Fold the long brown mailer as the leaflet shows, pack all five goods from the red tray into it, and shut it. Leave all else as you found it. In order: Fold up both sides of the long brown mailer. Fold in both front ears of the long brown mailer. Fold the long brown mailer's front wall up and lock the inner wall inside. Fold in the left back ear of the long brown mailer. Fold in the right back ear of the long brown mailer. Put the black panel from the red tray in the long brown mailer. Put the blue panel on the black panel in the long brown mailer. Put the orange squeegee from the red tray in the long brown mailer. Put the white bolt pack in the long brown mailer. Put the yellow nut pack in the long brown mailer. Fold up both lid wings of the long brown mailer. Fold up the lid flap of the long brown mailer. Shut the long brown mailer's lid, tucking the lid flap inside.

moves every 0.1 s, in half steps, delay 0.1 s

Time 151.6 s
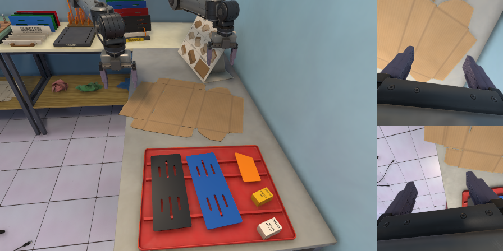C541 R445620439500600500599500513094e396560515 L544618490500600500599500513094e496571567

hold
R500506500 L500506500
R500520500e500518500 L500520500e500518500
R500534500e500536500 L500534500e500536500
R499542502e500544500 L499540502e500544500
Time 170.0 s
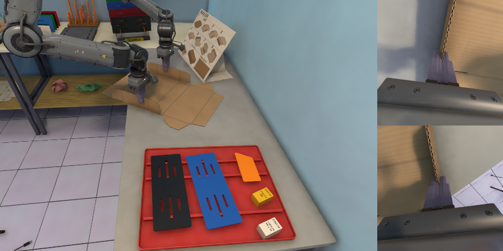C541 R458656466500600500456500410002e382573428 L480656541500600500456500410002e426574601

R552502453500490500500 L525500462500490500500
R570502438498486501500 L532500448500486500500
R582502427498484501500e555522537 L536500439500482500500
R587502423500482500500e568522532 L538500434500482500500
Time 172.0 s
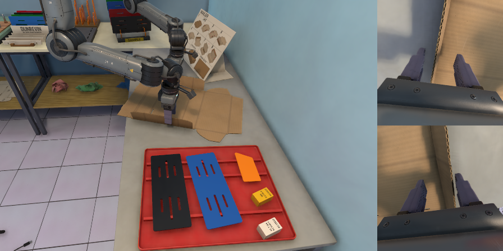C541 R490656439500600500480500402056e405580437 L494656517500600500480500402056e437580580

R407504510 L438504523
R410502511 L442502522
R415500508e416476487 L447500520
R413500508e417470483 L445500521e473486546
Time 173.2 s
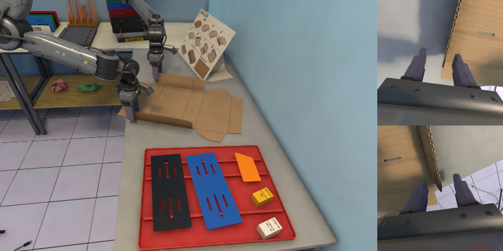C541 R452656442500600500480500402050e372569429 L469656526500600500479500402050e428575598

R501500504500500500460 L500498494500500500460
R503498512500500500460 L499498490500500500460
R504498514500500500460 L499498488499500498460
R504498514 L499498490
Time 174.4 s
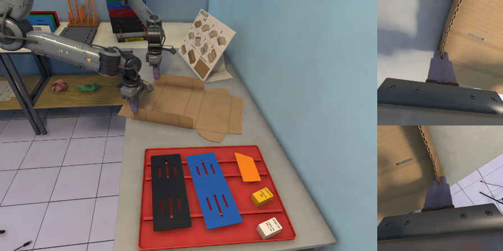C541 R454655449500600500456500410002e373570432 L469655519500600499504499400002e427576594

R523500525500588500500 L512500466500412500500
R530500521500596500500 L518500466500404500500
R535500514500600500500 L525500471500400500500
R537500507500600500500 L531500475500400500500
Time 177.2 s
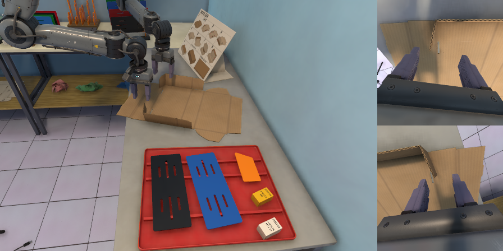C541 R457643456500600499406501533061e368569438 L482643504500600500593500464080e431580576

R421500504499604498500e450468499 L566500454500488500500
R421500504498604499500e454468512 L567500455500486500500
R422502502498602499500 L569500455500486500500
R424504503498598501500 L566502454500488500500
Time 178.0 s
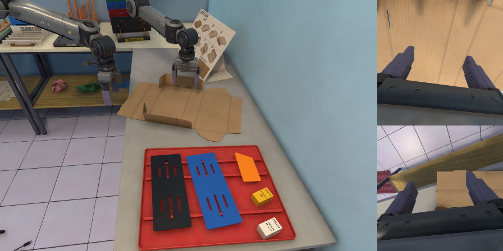C541 R427648456499600497511503599093e350553464 L507647487500600500598500479093e448579554

R502532499500500500500 L502524499
hold
hold
hold
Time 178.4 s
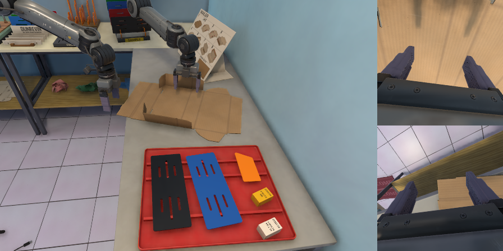C541 R427653456499600496512504599093e352554466 L508651487500600500598500480093e448579553

R498532501 L496538501
R499560502 L494574502
R501552504 L497568503e503496479
R500534500 L501546502498502501500
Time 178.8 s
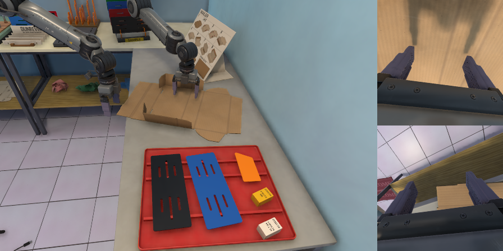C541 R427662457499600496512504599093e355556469 L507662487500600500598500480093e449578550

R499522498 L499532498
R502514501 L498524501500500500500
R510508499 L499520502
R515500494
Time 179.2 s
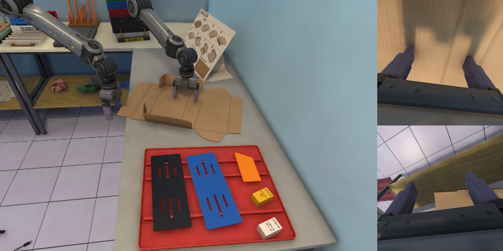C541 R428666457499600496512504599093e357558469 L507665487500600500598500479093e449577549

R511496493 L497520503
R505494497
R506486498 L495520503
R506476498
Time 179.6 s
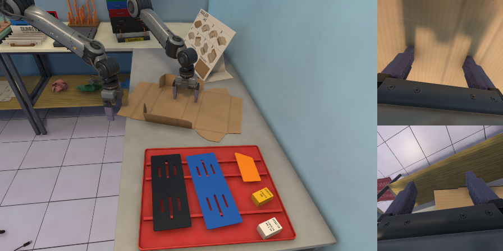C541 R429665456498600497511504599093e357559468 L507665487500600500598500479093e449578549

R510468497 L493520504
R514464496
R523462492499494498500 L491520504
R535460491499486498500
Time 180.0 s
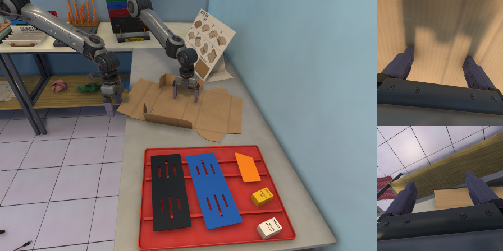C541 R430658456498600496508504600093e355558464 L507665487500600500598500479093e449578549

R548460487501478498500
R561464488501474496500
R571470487499472496500
R574482484499472498500
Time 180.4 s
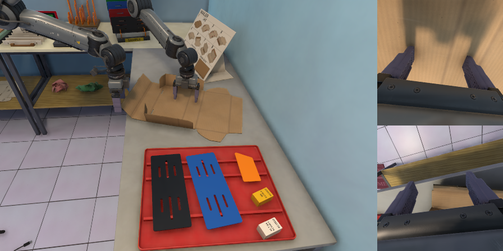C541 R441650453498600497487503599093e360564450 L507665487500600500598500480093e450578549

R559512472501472498500
R537540459503472497500
R515554457503470497500
R506550459504470499500
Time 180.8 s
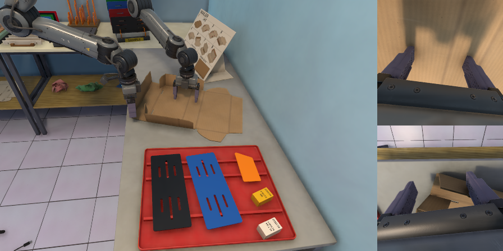C541 R450657446500600499464500593094e367568459 L507665487500600500598500480093e449578548

R504520470503476503500
R511486480502482508500
R518468483502484516500
R525462485507482525500
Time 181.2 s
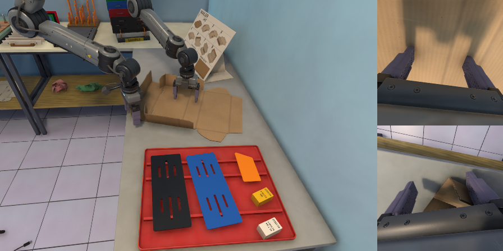C541 R452657442493600502449495586094e373571457 L507665487500600500598500480093e449578548

R532462487510482530500
R539466492510482530500
R547474496511480526500
R551482499511476518500
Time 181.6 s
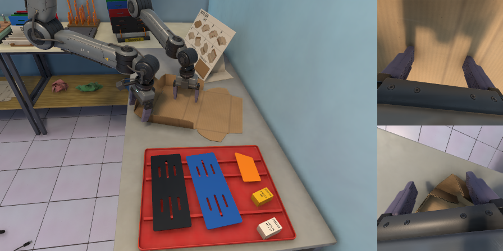C541 R461650440471595506440476576094e389578451 L507665487500600500598500480093e449578549

R553490507510474508500
R553496513510474499500
R549500514509474494500
R543504513505476488500
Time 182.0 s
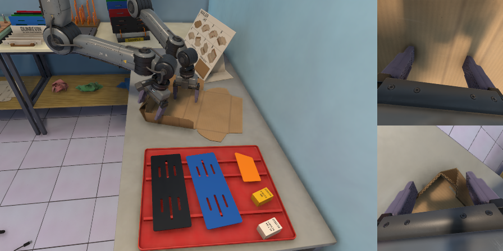C541 R472648441467594507426469559094e402580451 L507665487500600500598500480093e449578549

R527512509503486489500
R512520507502494491500
hold
hold
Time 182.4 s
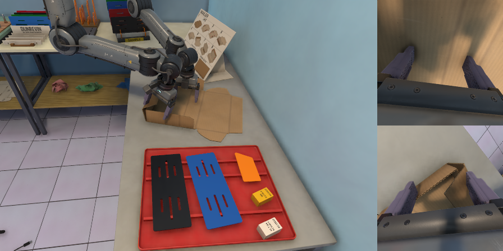C541 R476649442470595507420471552094e404581451 L507665487500600500598500480093e449578549

R496510507
hold
R498510507
R503514503497500497500
R506516500 L489512505500502500471
R504516501497500497500 L496474507500500500500
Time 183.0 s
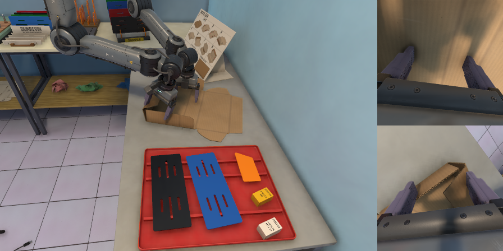C541 R477650442470595507419471551094e405581451 L507665487500600500598500480093e449578549

L504430514500498500500
L515410533
L515422558
L512452586
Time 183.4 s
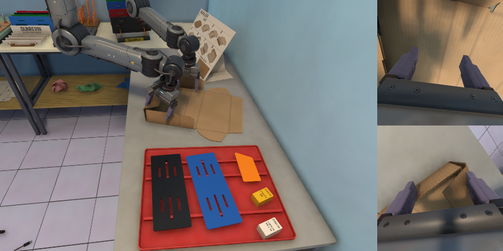C541 R478650441470595507419470551094e406581451 L509649494500600500598500481066e446580557

L507478604
L499492612
L487500609
L466516592
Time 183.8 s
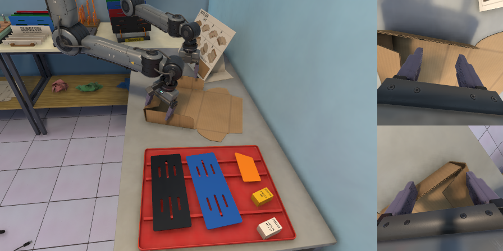C541 R478650441470595507419470551094e406581451 L509646517500600499598500481064e435581569

L449532572
L445540541
R496514501 L452538513
R498518501494502493500 L470524489
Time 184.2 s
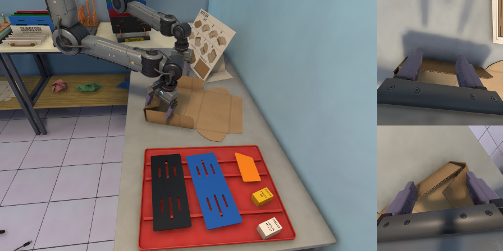C541 R478650441470595507419470551094e406581451 L498654526500600500598500481064e424580576

R502522501493502489500 L486508477
R504524501492500486500 L494500470
R501526502492500486500 L491492473
L489460480501500504500
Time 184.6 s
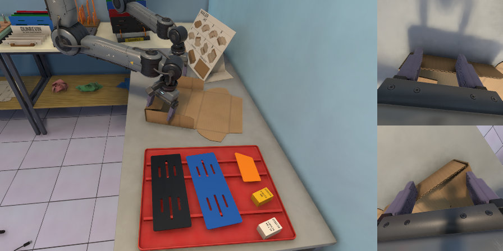C541 R479652441475597506418476552094e405581451 L495654520500600500598500481064e426580576

L484432486502500508500
L461446461503500520500
L435478434504500532500
L434506437506500531500
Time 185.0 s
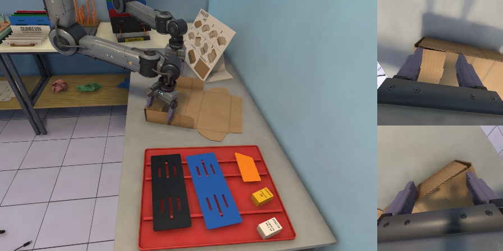C541 R479652442476597505418477552094e404581451 L487644511486599502597514481064e426580569

L445524457506500523500
L461544479504500514500
L476558496
L485556504
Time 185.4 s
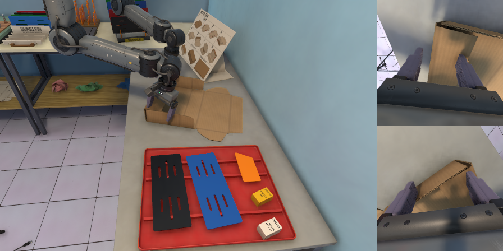C541 R479652441477597505418478552093e404581450 L479652505475597505595526482063e427580562

L483552505
L485544504
R494504500499500498500 L487536506499500502460
L491522504499500502460
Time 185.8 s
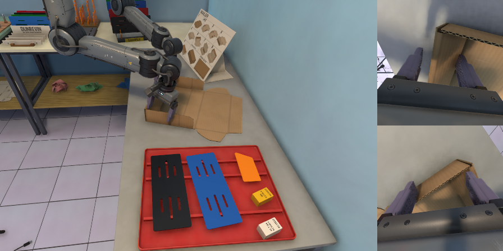C541 R479652441477597505418478552094e404581450 L477661505475597505595526482064e427580561

L493510504501500502460
R498506501
L500504500498502499490
L502506499498502499490
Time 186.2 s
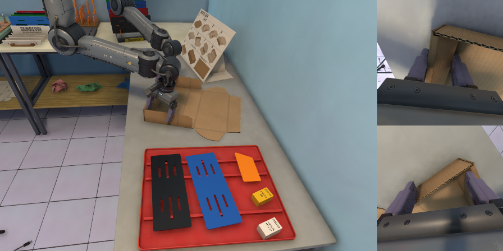C541 R479653441477597505418478552094e403581450 L476662506475597504595526482049e426580562

R498500501 L499504502501500502490
R493486506497510497500 L499502502501500502490
R490474509495518497500 L499502502500500500490
R492480508 L501502502500500500490
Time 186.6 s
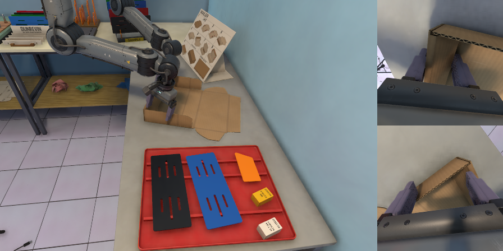C541 R478650442479598504421480558093e401580450 L476662506475597504595525482043e426580562

R499494502498504499500 L501504502501502502490
R502500499 L501504502501502502490
L501504502501500502490
hold
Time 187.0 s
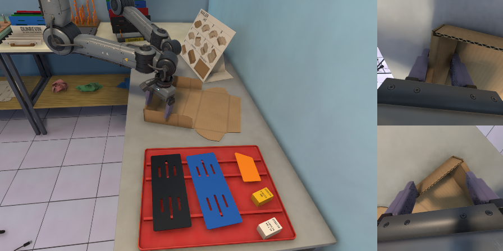C541 R477649443480598504422482560093e400580450 L476662506476597504595524482041e426580562

hold
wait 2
R490476511502490501467
R481454524506478500500
R479468545511460503500 L498506501
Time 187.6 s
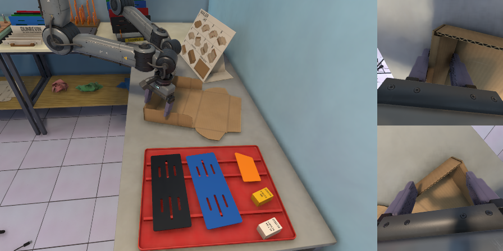C541 R476644443480598503418481554094e398580450 L476661506477597502595523480041e425580563

R477494568516446506500
R474516581522440506500
R470532582524446506500 L499508480501496504490
R502494491498510499507 L499498496500500500471
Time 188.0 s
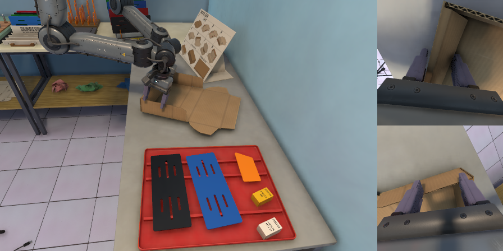C541 R472646450476597500407477529065e395580449 L475662510477597505595524479048e424580565

hold
hold
L499502504
R499502504
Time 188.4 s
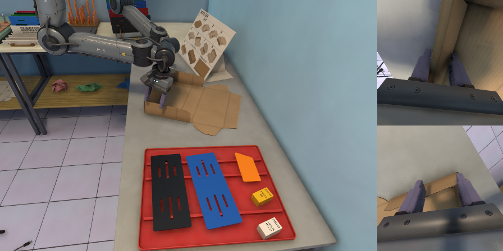C541 R474644447478598500411480540068e396580449 L476661509480598504595521478034e424580566

hold
hold
hold
hold
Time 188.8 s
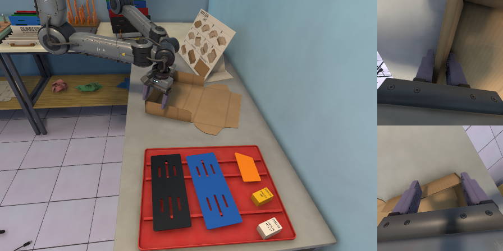C541 R474644447478597500410479539076e396580449 L476661509480598504595521478026e424580566

hold
hold
hold
hold
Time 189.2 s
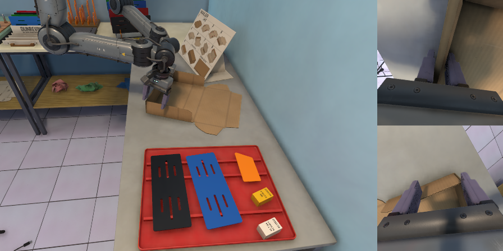C541 R474644447478597500410479539076e396580449 L475661509478598504595522479024e424580566

R499490504502498501488 L496504486502498506500
R498482509502494501500 L494504470502496508500
R494488518506488500500 L494504462503498510500
R491498527509482502500 L492504461503498510500
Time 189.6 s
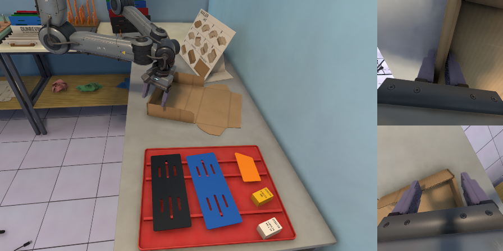C541 R473641450477597502408478534064e396580451 L475661504477597505595524481024e427580562

R490504532511480503500 L490504463503500510500
R489508530511482503500 L491506465503500510500
R487522522507488502500 L492506479503500510500
R485540514504492501500 L494504493503502510504
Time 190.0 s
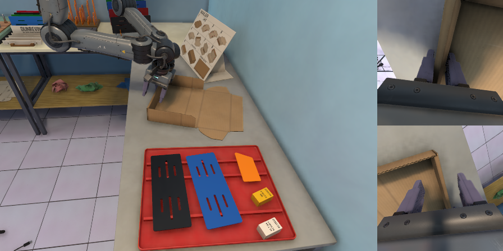C541 R471644456475597505406474520064e395579455 L474662497475597505595525483025e429580557

R482554509 L494504502
R483558505 L494504502
R484554502
R486546504
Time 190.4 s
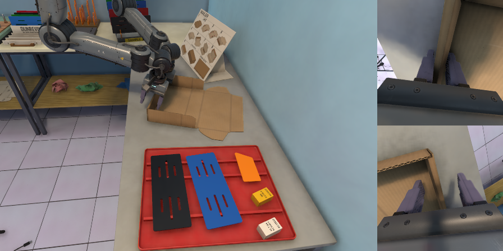C541 R467656457474596506405474518064e394579454 L474662497474597505595526483025e430580557

R490536501
R492526500
R496514499
hold
